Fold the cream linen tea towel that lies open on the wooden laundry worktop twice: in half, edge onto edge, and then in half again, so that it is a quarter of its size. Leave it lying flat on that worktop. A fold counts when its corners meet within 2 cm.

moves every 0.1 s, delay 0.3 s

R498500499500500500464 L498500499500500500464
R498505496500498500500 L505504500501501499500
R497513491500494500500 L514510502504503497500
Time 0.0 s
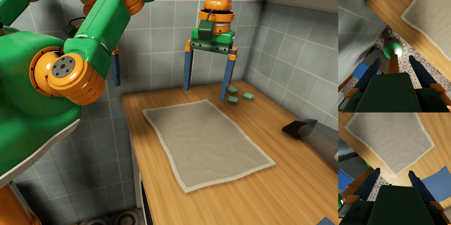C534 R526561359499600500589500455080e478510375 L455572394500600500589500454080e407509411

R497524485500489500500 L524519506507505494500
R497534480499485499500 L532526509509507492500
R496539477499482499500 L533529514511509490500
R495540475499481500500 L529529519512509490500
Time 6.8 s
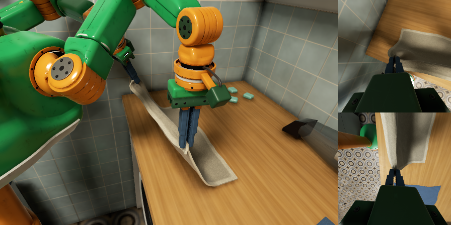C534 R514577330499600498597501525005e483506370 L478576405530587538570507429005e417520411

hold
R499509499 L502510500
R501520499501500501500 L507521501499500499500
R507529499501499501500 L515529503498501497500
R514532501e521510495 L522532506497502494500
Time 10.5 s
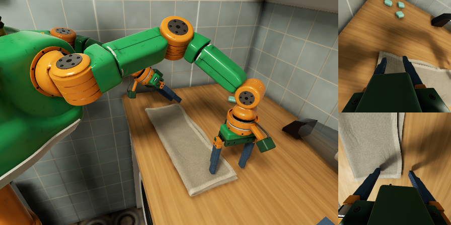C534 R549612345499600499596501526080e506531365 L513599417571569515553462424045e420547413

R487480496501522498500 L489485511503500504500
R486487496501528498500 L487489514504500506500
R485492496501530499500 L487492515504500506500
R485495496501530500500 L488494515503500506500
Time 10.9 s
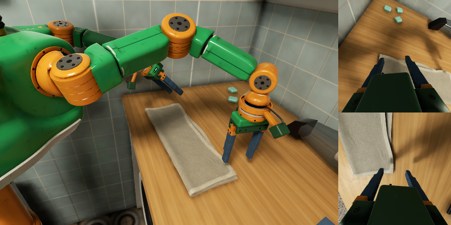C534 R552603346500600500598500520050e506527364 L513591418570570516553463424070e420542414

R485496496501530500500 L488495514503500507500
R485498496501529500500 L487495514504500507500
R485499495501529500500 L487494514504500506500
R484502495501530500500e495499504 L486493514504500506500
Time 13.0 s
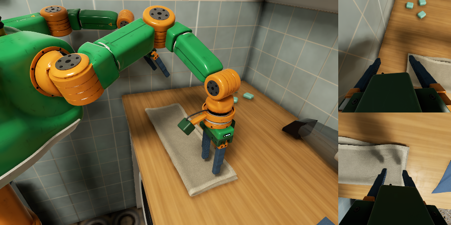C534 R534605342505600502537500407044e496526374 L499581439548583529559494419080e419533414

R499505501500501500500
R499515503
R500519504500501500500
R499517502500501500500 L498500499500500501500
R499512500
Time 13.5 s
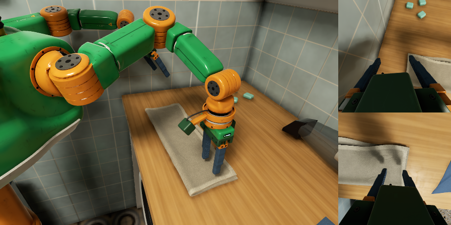C534 R534606342505600502536500407044e496527374 L499581439548583529559494419080e419533414

R499508499
R498505499
R498503499
hold
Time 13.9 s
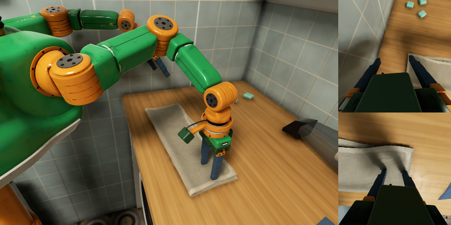C534 R534614343505600502535500406044e498531374 L499582439547583529559495419080e419533414

hold
hold
hold
R498502499
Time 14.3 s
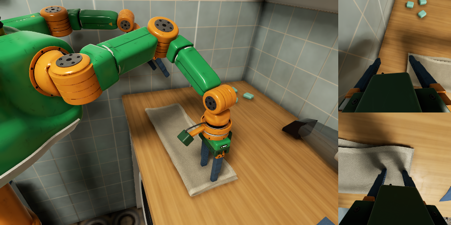C534 R534615343505600502535500406044e498532374 L498581439547583529559495419080e419533414

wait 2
R498502501500500500490
R497502503500500500490
R496502504500500501490
R496502505500500501490
R496502505500500500490
R496502505500500500490
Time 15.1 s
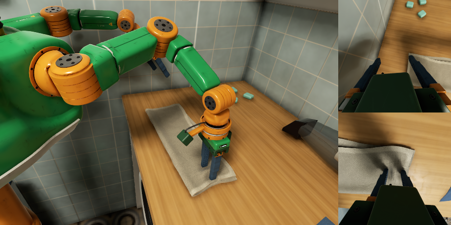C534 R534615343505600502535500406034e497532375 L498581439547583529559495419080e419533414

R497502505501500500490
R497502505501500500491
R498502504500500500493
R498503502500500500494
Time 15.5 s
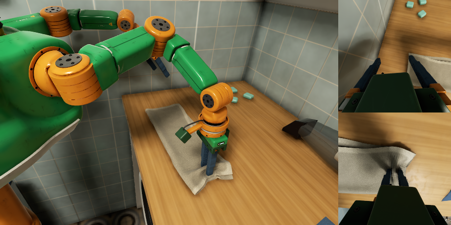C534 R533615345505600501535499406019e496532376 L498581439547583529559495419080e419533414

R498502501500500500495
hold
R499503501
hold
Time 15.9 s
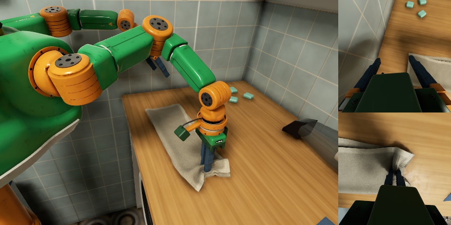C534 R533615347505600501535499406008e495532377 L498581439547583529559495419080e419533414

R498501501501500501504
R497495503 L499500500
R496487506501500501500
R493474512502500502500
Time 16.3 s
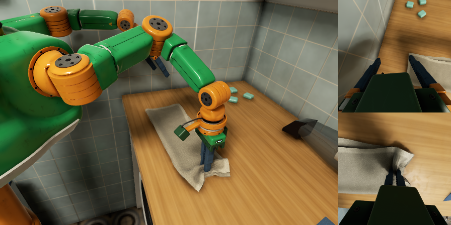C534 R532615347505600501535499406008e495532377 L498581439547583529559495419080e419533414

R490463517503500502500
R488460522504500503500
R487463526505500504500
R486467530506500505500
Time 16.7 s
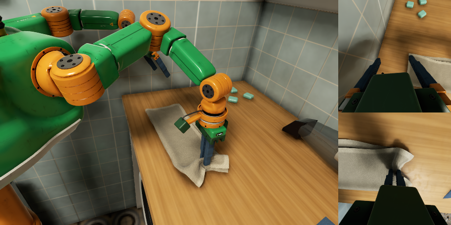C534 R532609350503600503535501406009e492528378 L499582439547583529559495419080e419533414

R485470533506500505500
R484474537506500505500
R483478538506500505500
R484484533506500504500
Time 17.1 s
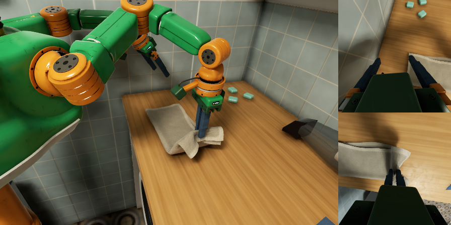C534 R527593361499600509535509407009e483519379 L498581439547583529559495419080e419533414

R486489526505499503500
R492494515
hold
R498500500
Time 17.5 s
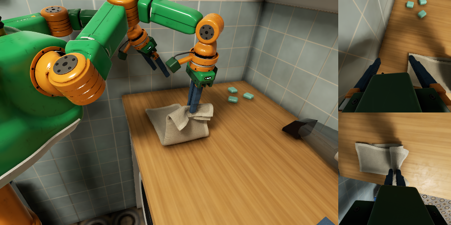C534 R521584377493598516534518407009e476516381 L498581439547583529559495419080e419533414

hold
hold
hold
hold
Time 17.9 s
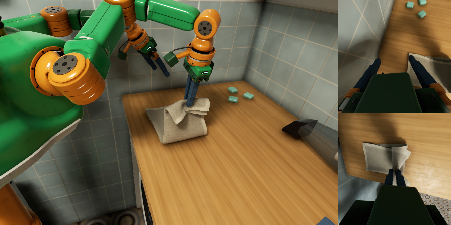C534 R520582381492598519534520408009e474516381 L499581439547583529559495419080e419533414

hold
hold
hold
hold
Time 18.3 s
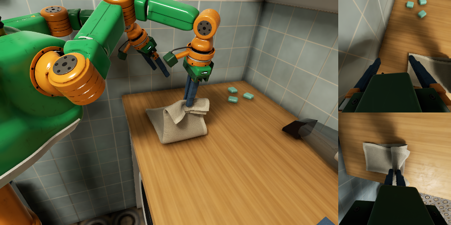C534 R520582381492598518534520408009e474516381 L498581439547583529559495419080e419533414

R498500501
R495506508502500501500
R491513516503500503500
R487519525505500504500e498508504
R484524531506500504500e498510505
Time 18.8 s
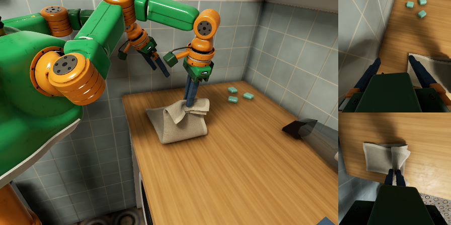C534 R520583382491598519534521408009e474516381 L499581439547583529559495419080e419533414

R483527532507500504500
R484527530507500504500
R487524524506500504500
R489520518505500504500
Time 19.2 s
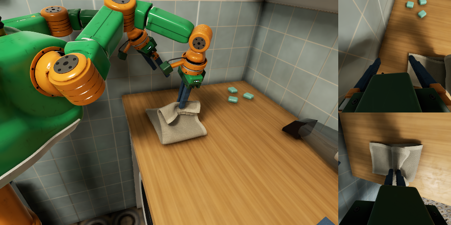C534 R515592394486596525533528410009e473520383 L499581439547583529559495419080e419533414

R493515512504500502500
R495510508503500501500
R496505504
hold
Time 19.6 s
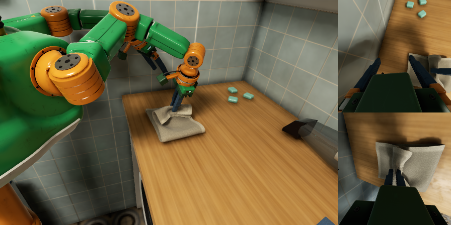C534 R510603404480593532531537412009e474526385 L499581439547583529559495419080e419533414

hold
hold
hold
R498499502500500500490
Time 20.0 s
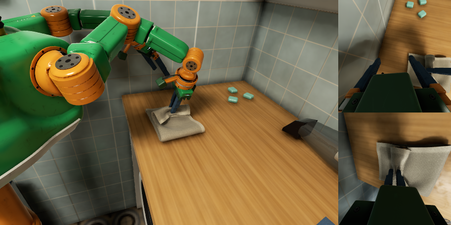C534 R509605406480592534531539413009e474528385 L498581439547583529559495419080e419533414

R497499504500500500535
R496500504
R496500504501500501500
R495500507
R494500511502500501500
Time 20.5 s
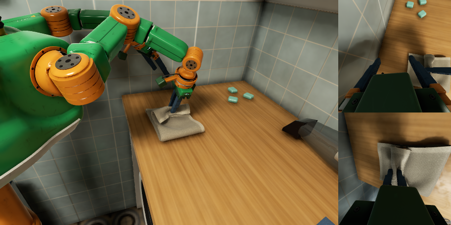C534 R509605407480592533531538413023e474528386 L499581439547583529559495419080e419533414

R492500516502500501500
R491500519502500502500
R491500518502500502500
R492498516503500501500
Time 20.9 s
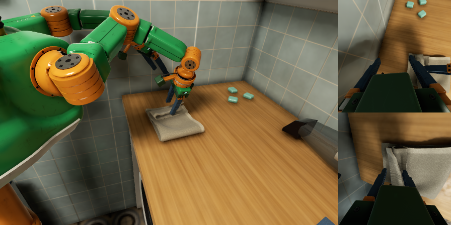C534 R507605411478591535530541414044e473528386 L499581439547583529559495419080e419533414

R494489511
R496478505501500500536
R499466497
R502458491501499500500
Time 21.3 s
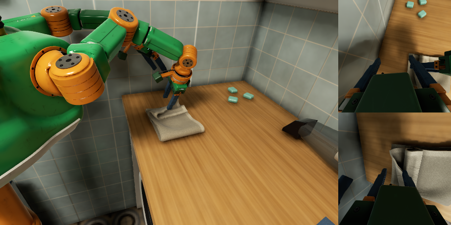C534 R504604419476589538529544415044e472529386 L499582439547583529559495419080e419533414

R507458481502499499500
R512464472503498499500
R511476472503498500500
R508485478502499500500
